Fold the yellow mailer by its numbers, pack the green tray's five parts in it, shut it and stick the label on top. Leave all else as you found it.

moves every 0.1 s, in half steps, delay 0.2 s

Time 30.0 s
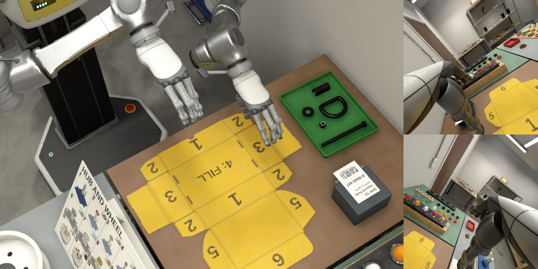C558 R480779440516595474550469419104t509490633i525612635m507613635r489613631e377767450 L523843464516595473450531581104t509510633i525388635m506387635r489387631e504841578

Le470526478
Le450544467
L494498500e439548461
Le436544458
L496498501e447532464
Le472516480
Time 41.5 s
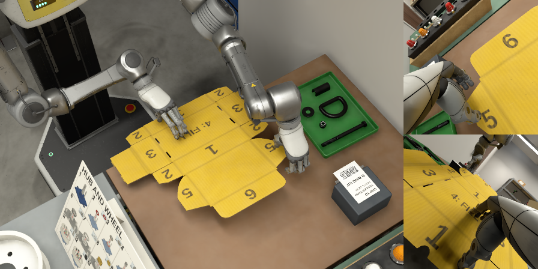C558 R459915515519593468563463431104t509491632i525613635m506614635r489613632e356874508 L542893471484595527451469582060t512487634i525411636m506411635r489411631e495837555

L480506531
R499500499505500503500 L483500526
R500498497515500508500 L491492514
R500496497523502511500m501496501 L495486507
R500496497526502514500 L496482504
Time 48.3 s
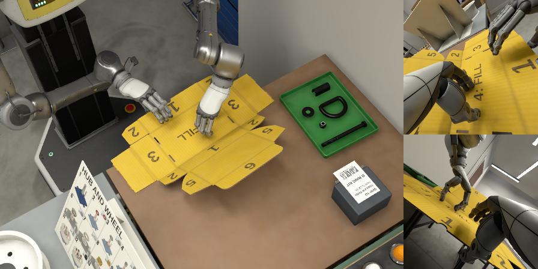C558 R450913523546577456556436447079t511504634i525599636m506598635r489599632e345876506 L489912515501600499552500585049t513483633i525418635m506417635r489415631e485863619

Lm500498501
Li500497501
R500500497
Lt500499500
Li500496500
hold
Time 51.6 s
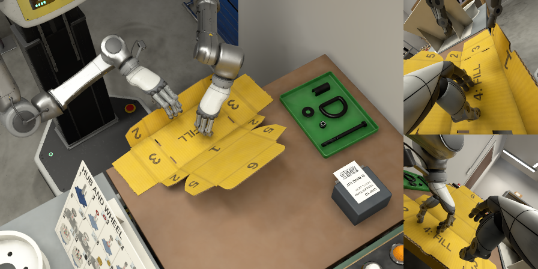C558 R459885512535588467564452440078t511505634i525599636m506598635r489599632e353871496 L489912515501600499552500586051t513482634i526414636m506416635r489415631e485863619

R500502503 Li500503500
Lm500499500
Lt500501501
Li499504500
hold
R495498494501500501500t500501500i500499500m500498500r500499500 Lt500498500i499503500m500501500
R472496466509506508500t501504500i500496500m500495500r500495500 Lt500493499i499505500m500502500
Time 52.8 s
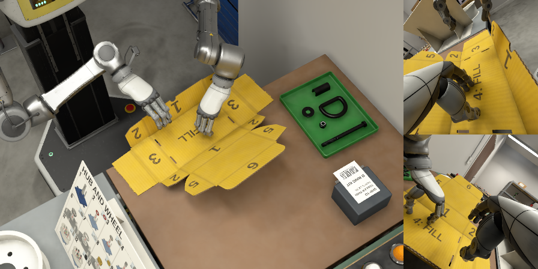C558 R448885499522595477564468430061t512512634i525589636m506589636r489590632e344869490 L489912515500600499552501585049t513481634i525413636m507419635r489415631e485863619

R490514410517508517500t500501500m500499500e494478463 Lt500497500i500504500
R517526408513504512500t501512499i500492499m500497499e508476461 Lm500499500
R540532406511500509500t500501500i500499500m500499500e524472463 Lt500498500i500503500
R550534405511500509500t500499500e533470465
R553536406511500509500e543466467 Lt500496500i499504500
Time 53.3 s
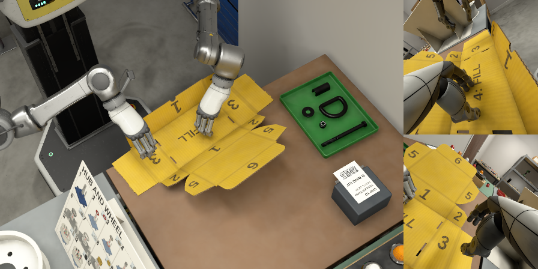C558 R444889476506599492562490422045t514521634i525581635m506584635r489584632e342863480 L489912515500600499552501585050t513482634i525414636m507418635r489415631e485863619

R551538407512500508500e547466469 Lt500495500
R548538415511500506500e550468475 Lt500494500i499505500
R540542430508500506500 Lt500494500m500501500
R514550474505500503500 Lt500494500
R492554521 Lt500495500
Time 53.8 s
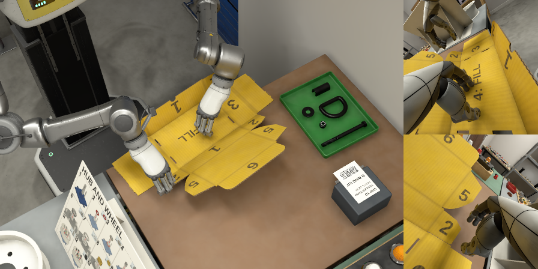C558 R457899454497600503562504422050t513518634i525583636m506584636r489584632e354855473 L489912515500600499552501585050t513482634i525414636m507417635r489415631e485863619

R485544553503500492500 Li499504500
R494526556505500488500 Lt500497500m500499500
R499512538506500492500 Li500503500
Lt500498500
hold
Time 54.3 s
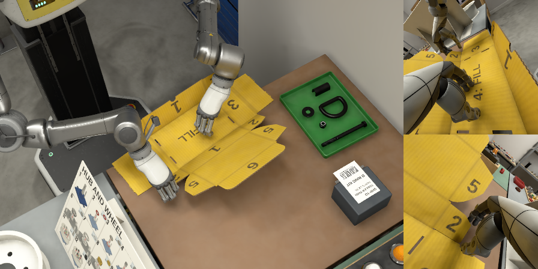C558 R456909461501600508563505422050t513518634i525583636m506584636r489584632e350861480 L489912515501600499552500585050t513482634i525414636m507418635r489415631e485863619

Lt500497500
Lt500496500i499504500
Lt500495500
Lt500495500
R499500499 Lt500495500
Lt500495500
hold
R500500500
Lt500496500
R494488508501500499500 Lt500496500
R481466524504500496500e478502496
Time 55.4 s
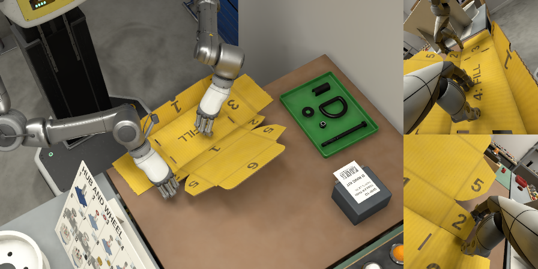C558 R456909461502600509563506422050t513518634i525583636m506584636r489584632e350861480 L489912515500600499552500585050t513482634i525414635m507417635r489415631e485863619

R478452541506500492500e469506498
R484452554506498489500e473510505
R496464556501494486500
R510476550488488481500
R523492547480484478500
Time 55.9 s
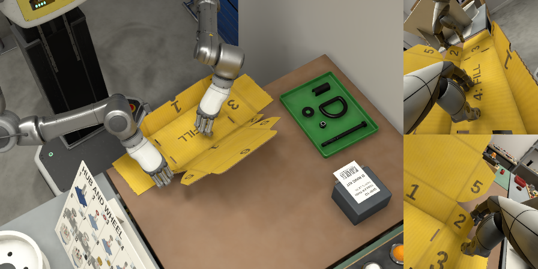C558 R452901470508599512564505423050t513518634i525584636m506584636r489584632e344863481 L489912515501600499552500585050t513482634i525414635m507417635r489415631e485863619

R531506544479484476500
R543518542483488481500
R553526536489492488500i501499499
R561532526e545504521
R559534512
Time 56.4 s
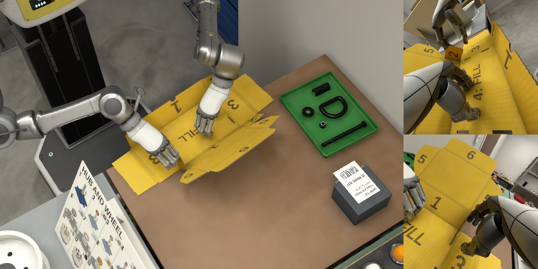C558 R460901481525597500571482432050t513518634i524584636m506584636r489584632e344869489 L489912515501600499552500585050t513482634i525414635m507417635r489415631e485863619

R544528504i500501500
hold
R492488491i500502501
R465464475
R446448473497500500500
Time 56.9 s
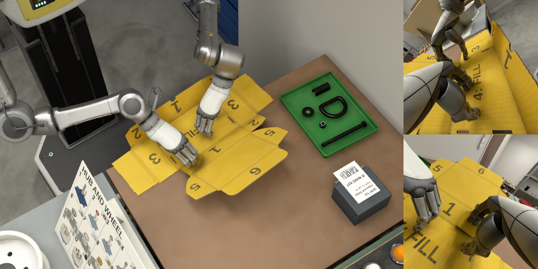C558 R471907484525597499571481433049t513518634i525582635m506584636r489584632e351868491 L489912515500600499552500585050t513482634i525413635m507417635r489415631e485863619

R439442485492502499500e448494474
R434444510484506500500e451504493
R428450539476510500500e455516518
R422460563470510500500e457526538
R421470570473510500500e457526546
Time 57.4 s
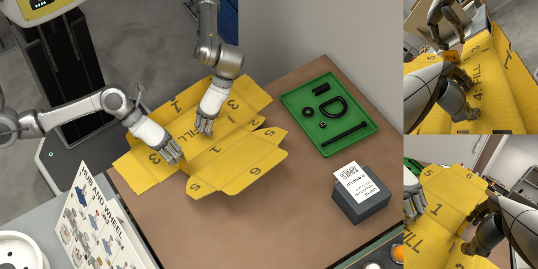C558 R457893481526596491569475432050t513518634i525584636m506584636r489584632e339869488 L489912515500600499552500585050t513482634i525414635m507417635r489415631e485863619

R422488572480510502500e454524548
R423508570490508501500e449522551
R429524568e445520549
R438534560501504501500e448516543
R465544539e467510532
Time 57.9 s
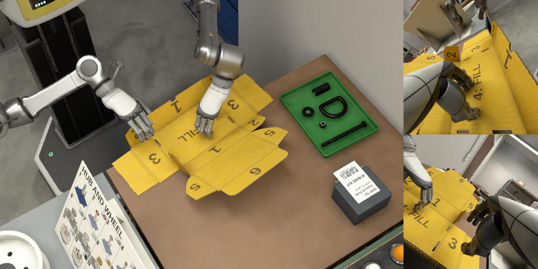C558 R436890497526593473564462433050t513518634i525584636m506584636r489584632e326875500 L489912515501600499552500585050t513482634i525413635m507417635r489415631e485863619

R502558509e492504512
R528550478e513498491
R533516452500498500500e520490472
R533488447500496500500e522486462
R541480450500494500500e530484458
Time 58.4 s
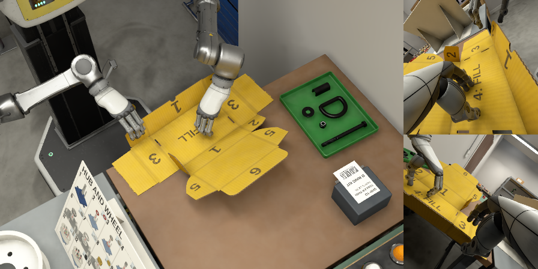C558 R434901500525593473563463432050t513518634i525584636m506584636r489584632e324875501 L489912515501600499552500585050t513482634i525413635m507417635r489415631e485863619

R553482464500492500500t500502500
R564482481500490500500
R565488501500490500500t501504500
R565496522499492499500e558498499
R556506539499494499500t501504500
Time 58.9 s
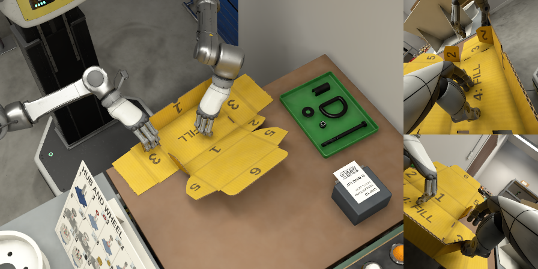C558 R447897491526593474567463436052t513516634i525584636m506584636r489584632e335872494 L489912515501600499552500585050t513482634i525414635m507417635r489415631e485863619

R543512552
R529514560
R516514561
R507512547
R501506526e506502510
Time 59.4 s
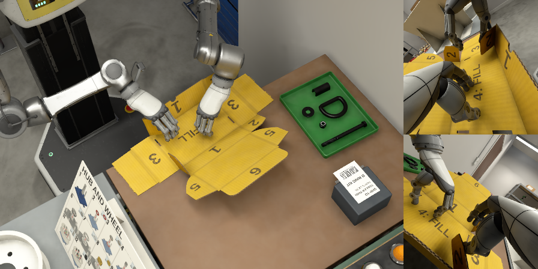C558 R458899503528593475569463439048t513520634i525584636m506584636r489584632e345875502 L489912515501600499552500585050t513482634i525414635m507417635r489415631e485863619

R492492494t500499500
R481474463
R471460443
R466454440500502500500t500498500e470486457
R460450442500506500500e471486461
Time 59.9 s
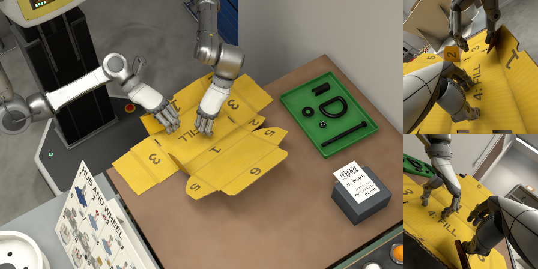C558 R456897503528593475570462439048t513520634i525584636m506584636r489584632e343874499 L489912515500600499552500585050t513481634i525413635m507417635r489415631e485863619

R451444447500512500500e471490473
R456452462500512500500
R476474481
hold
hold
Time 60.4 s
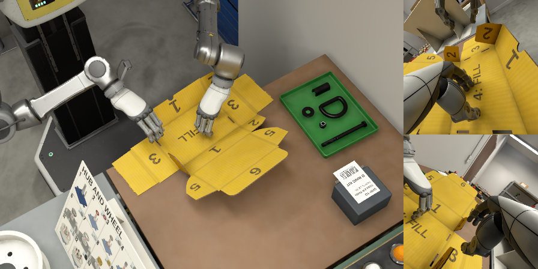C558 R446884490527593474565462434050t513518634i525584636m506584636r489584632e336871493 L489912515501600499552500585050t513482634i525414635m507417635r489415631e485863619

hold
hold
R510500505502486506500 L495474510
R519500510502472511500 L493430517500496500500t500498500i500503500m500499500r500499500
R522496513503464513500 L495398515500494500500t499504500i500498500m500497500r500498500
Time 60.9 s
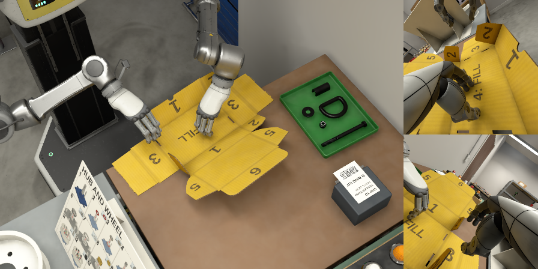C558 R446884490526593473566463434050t513518634i525584636m506584636r489584632e337871492 L489912515500600500552500585049t513481634i525414635m507417635r489415631e485862620

R519496515503462513500e510466445 L495398518500494500500t499503500i500499500m500499500r500501500
R519496515505462512500e515462444 L504420520500484500500r500501500
R521498511505464512500e517460447 L520448522503472500500i500501500
R523500511506464513500 L532474525503464500500
R523500511503464513500 L538484525503462500500e482508522
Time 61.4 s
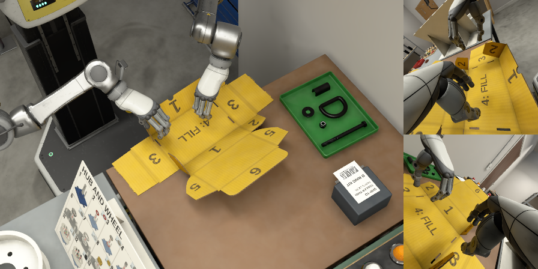C558 R452884494522596484587473458050t513518634i525584636m506584636r489584632e340863479 L489891520501600500544500590050t513482634i525416635m507416635r489415631e489858626

R522500513503464513500 L541490525503462500500
R522498513505462512500 L541490525503462500500
R523498514506462513500 L539490527501462499500
R523498514506464513500 L539490527501462499500
R522498513503464513500 L541490525501462499500
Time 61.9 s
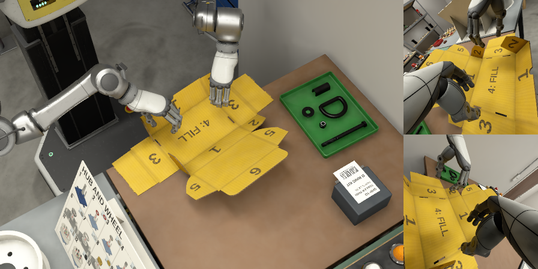C558 R458885498514599492598485488050t513518634i525584636m506584636r489584632e348852468 L500887526499600502512498599050t513482634i525416635m507416635r489415631e484860632

R522498513503464513500 L541490525503462497500
R522502513505464512500 L539490527504462499500
R522508510505466512500 L538490525503462500500
R518528503504476510500 L540490524501462499500
R513550497502486506500e523492501 L541492520503462497500e485514489
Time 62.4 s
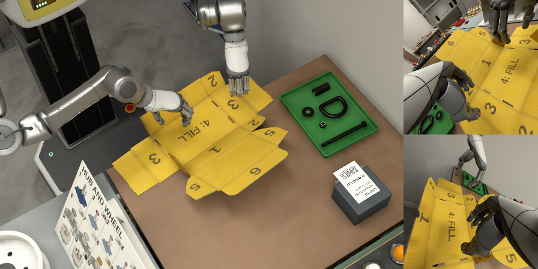C558 R464885501503600498598497520050t513518634i525584636m506584636r489584632e359838459 L511885533498600504478496597050t513482634i525416635m507416635r489415631e481861634

R510572491e510516515 L544504504503466497500
R508584488e504530523 L545518482501472499500
R507588486e504536529 L551534455501480499500
R506584489e504532529 L555546435501484499500
R505564493 L557552423500486497500
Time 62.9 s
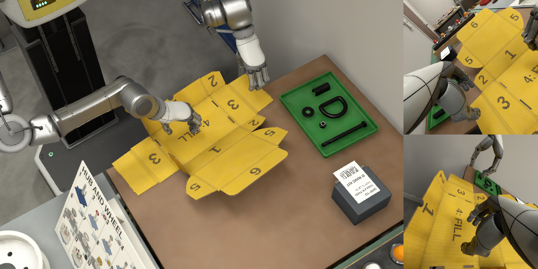C558 R468902500499600500596501529050t513518634i525584636m506584636r489584632e362841463 L523887534497600504450495587050t513482634i525416635m507416635r489415631e479865627

R500542497 L556554421499486499500
R497518500 L548554428499488499500
R493516501 L538554443499488499500
L507556478
Rm501502500 L475554514
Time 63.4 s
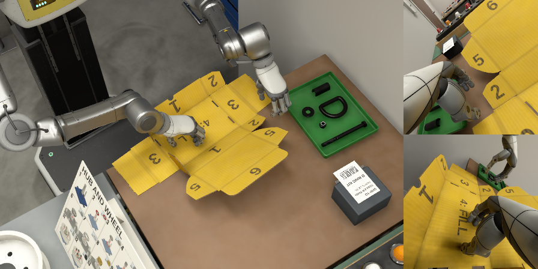C558 R470912499500600500596500529049t513518634i525583635m506583635r489584632e363844466 L537900516496600505440494580050t513482634i525416635m507416635r489415631e482866607

Ri499502500 L449542529496500504500
L445522522491500508500
L464508510494500508500
Ri500502501m500501501 L486502502
Ri500503501 L497498497499500501500
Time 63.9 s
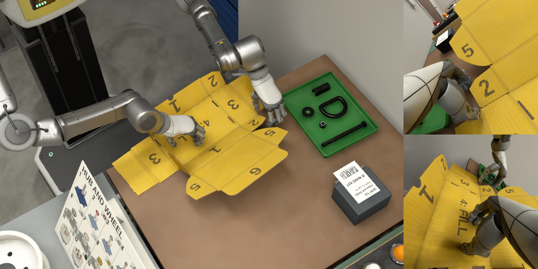C558 R470912499500600500596500529050t513518634i525583635m507584635r489584632e363844466 L529911519493600501438495578050t513482634i525416635m507416635r489415631e473871613

L499498499
Rt500501500
hold
hold
Ri500504501
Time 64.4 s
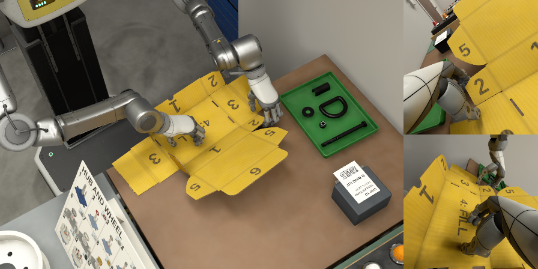C558 R470912499501600500596500529049t513518634i525582635m507584635r489584632e363844466 L529911519492600500438495578050t513482634i525416635m507416635r489415631e473871613

Rt500501501
L499498501
Ri501505501
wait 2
L488474513500500503500
L476452527497500505500
L461444532492502509500
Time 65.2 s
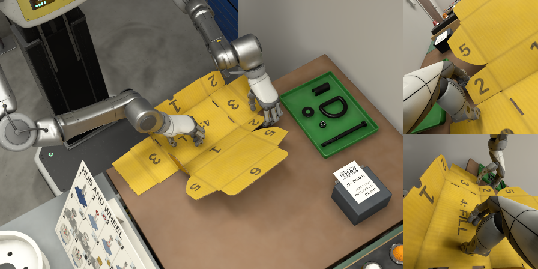C558 R470912499500600500596500529049t513518635i525583636m507584635r489584632e363844466 L528909519491600500438495578050t513482634i525416635m507416635r489415631e473871614

Rt500500499i501506500 L452452524490504509500
Rm499501500 L447468509483510502500
L451482496476514491500i501501500
Rm499501501 L450498486471516485500i501501500
R494516500 L448510477471516485500i501501500
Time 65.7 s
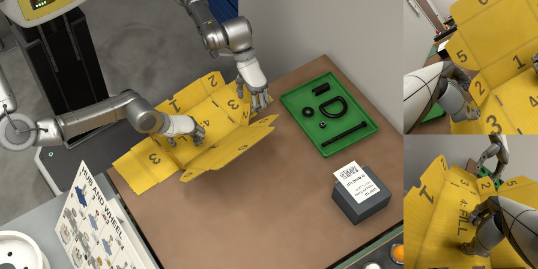C558 R470912499501600500596500529050t513518634i525583635m506584635r489584632e363845466 L517899523489599488443504582050t513482634i524416635m507416635r489415631e467872624

Ri501506501 L448522466481510490500
Rt500501501i501507501 L452530454490506495500
L464534447
L475534450
Rm500500501 L486522469
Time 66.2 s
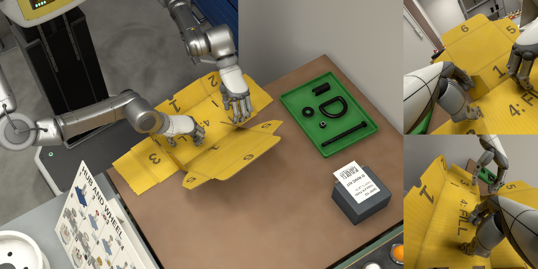C558 R469912499501600500596499529050t513518634i525584636m506584635r489584632e363844466 L505904513496597474451520585049t513482634i525417635m507416635r489415631e456877623

Ri500506500 L499504493
L523474517i500499500
L542452535
Ri500502500 L538440549498498494500
Ri500501500 L517442562495496488500
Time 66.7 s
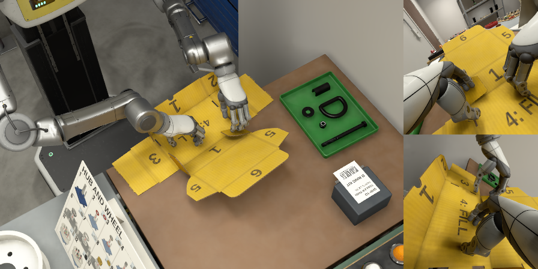C558 R470912499500600500596500529052t513518634i525588635m506584635r489584632e363844466 L508902512496597474451520585049t513482634i525417635m507416635r489416631e458876623

Rt500501500i500500501 L488446577493492480500
L465454590493490474500
Ri500499501 L451466596493488474500
Rt500502500i500499500 L449482596494490478500
Ri500498500 L449508596497492487500
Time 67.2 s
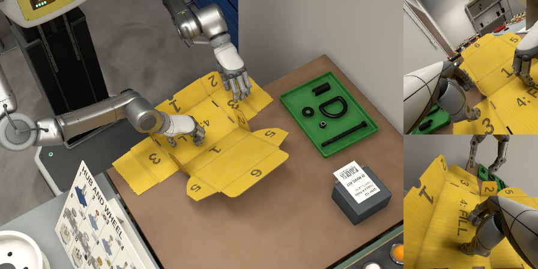C558 R470912499501600500596499529052t513517634i525587636m506583636r489584632e363845466 L505889532514594470450533580049t513482634i525417635m507416635r489415631e445874641

Ri500497499 L449530593
Ri500496499m501501500 L448540592500496500500
Rm501502500 L452542582500496500500
Ri500497500 L474552537
L499556487
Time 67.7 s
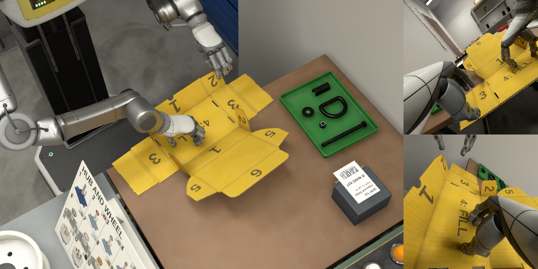C558 R470912499500600499596500529051t513517634i525585635m507583635r489584632e364844466 L492895555522593469448538577049t513482634i525417635m507416635r489415631e418866660

L522532459
Ri500496500 L537500454500502500500
L540476451500504500500e563524463
Rt500502500m500501501 L533466447500508500500e568522462
Ri499496501 L514466440500510500500e558520460
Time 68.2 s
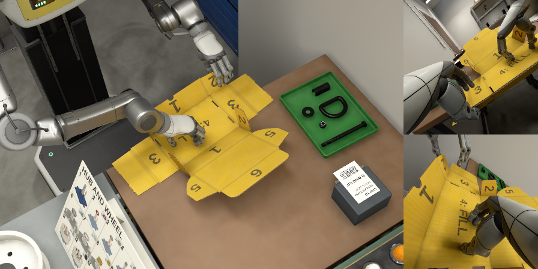C558 R470912499500600500596500529051t513517634i525585635m507584635r489584632e364844466 L498901548521593469449538577050t513482634i525417635m507416635r489416631e424870653

Ri499496500 L494470436500510500500e545518457
L470482439500508500500
Ri500496500 L454494445500508500500
Rt501504500m500502501 L439508458t500497500
L435518472
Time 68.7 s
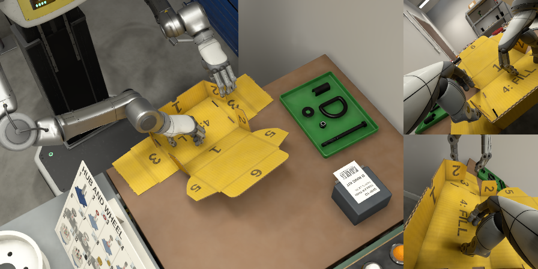C558 R470912499500600500596500529051t513517634i525584636m507583635r489584632e363845466 L495895533518593468455537581051t513483634i525417635m507416635r489416631e432875643

L434522489e453500501
Rt501504499m499503500 L441524499e464494516
L463516503
Rt501504499 L490504504
L522480510
